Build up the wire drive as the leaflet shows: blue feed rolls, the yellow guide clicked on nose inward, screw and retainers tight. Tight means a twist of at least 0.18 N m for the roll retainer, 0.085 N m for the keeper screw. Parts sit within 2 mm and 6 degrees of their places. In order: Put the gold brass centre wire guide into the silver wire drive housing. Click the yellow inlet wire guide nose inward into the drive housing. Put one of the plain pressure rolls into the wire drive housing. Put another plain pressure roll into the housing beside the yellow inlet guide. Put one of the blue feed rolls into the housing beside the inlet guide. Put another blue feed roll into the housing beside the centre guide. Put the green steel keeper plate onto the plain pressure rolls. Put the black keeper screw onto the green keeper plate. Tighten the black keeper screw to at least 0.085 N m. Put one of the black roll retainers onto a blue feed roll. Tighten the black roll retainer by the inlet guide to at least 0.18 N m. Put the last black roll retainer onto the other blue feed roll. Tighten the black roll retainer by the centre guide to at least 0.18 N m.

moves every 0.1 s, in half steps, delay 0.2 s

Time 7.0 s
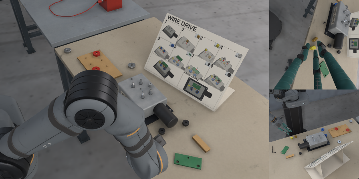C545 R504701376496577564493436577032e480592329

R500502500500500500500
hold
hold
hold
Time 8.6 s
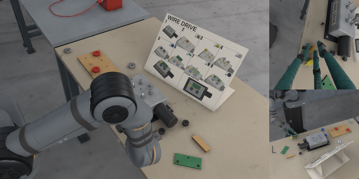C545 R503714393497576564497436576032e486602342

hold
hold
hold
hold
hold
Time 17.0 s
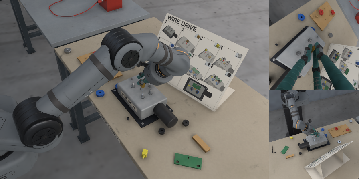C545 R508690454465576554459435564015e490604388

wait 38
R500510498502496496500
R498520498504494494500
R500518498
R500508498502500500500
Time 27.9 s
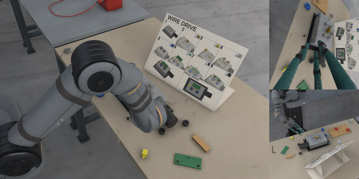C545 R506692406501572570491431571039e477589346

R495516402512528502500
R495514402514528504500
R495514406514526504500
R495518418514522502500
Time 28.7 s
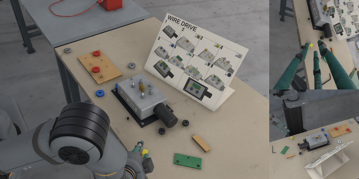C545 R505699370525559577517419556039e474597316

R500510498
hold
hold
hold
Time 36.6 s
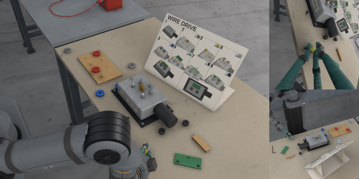C545 R511715383528557577519418554021e484614325

R493432546494486500500
R489448578492476502500
R489460596492472502500
R491464598492470500500
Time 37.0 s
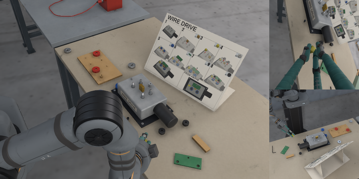C545 R509701392519561577514420559021e480600333

R487464598494470500500
R487464598496470502500
R487468600498472502500
R487472600500472500500
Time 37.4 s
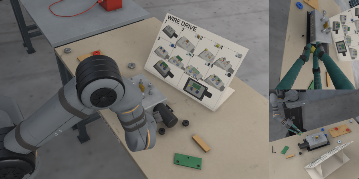C545 R506694414501565576500424565021e480593350

R487474600502470500500
R487476600502470502500
R487478602504472502500
R487482604506472502500
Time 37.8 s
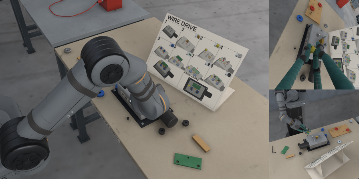C545 R503688436483565574487424563021e482594365

R485488604506472502500
R487496600508474502500
R489506590510476500500
R491516574510480500500
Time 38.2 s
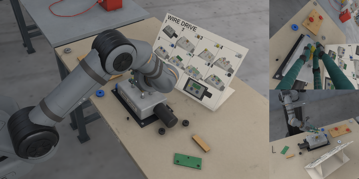C545 R499685458465562571475421556021e487601382

R495524550508486502500
R496528530506492502500
R500520512504496500500
R500510502
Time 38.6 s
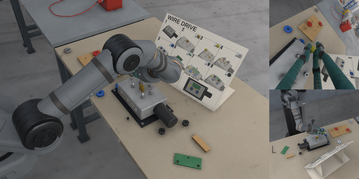C545 R497690470456557569470418548021e491612392

R500502500
hold
hold
hold
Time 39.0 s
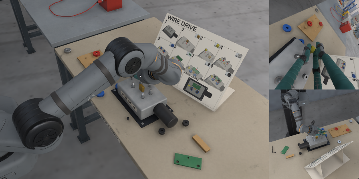C545 R497691471456557569469418548021e491614393

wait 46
R500510498
R498518498500500498500
R498516500
hold
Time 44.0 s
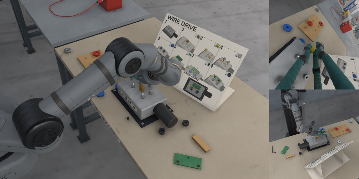C545 R497693471456557569469418548021e491614393

R500502500
hold
hold
hold
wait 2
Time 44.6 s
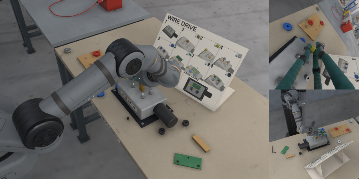C545 R497694471456557569468418548021e492615393

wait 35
R500502502
R500506502
R500510500
R500512500
R500514500
R500512502
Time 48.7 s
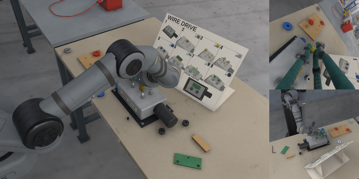C545 R497696471456557569468418548021e492616394

R500508502
hold
hold
hold
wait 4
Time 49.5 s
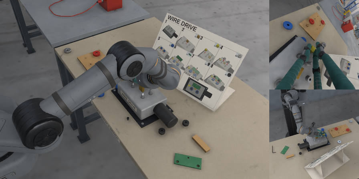C545 R497697471456557569468418548021e492617394

R498502502
R498498502
hold
R500496502
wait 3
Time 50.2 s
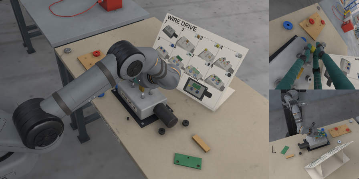C545 R497697471456558569468418548021e492617394

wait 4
R500496502502500500514
R500496502502500500507
hold
hold
hold
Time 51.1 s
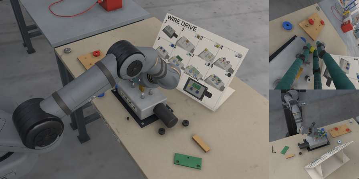C545 R497697471456557569468418547028e492617394

hold
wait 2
R500472502498498496500
R500444506496498490540
R498442518492498480540
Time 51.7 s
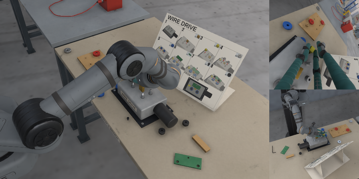C545 R497697471456557569468418547028e492617394

R496456528488496472540
R497472542486494468536
R501486548484494468500
R501500552484494468500
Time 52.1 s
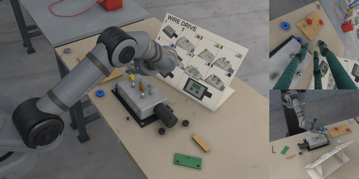C545 R497685476465568564454428552050e483602397

R501512552486494468500
R499520552486494468500
R501524548484494468500
R501524548484494468500
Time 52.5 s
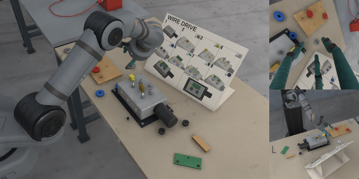C545 R496685486478580556438445556073e477599406

R501524548484494468500
R499524550482492468500
R501524548480492468500
R501524550480492468500
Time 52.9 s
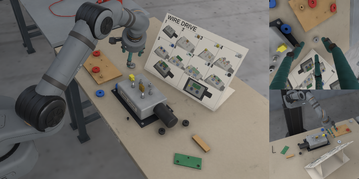C545 R496690496495589545425467557073e469600419

R501526548480492470500
R501528544480494470500
R501532540480494470500
R500534530482494472500
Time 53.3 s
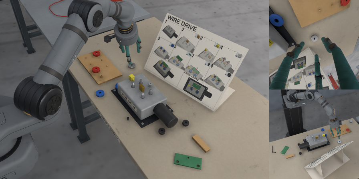C545 R496695507513594532417493555073e460605435

R502534518484494478500
R504524506490498486500
R502514498
hold
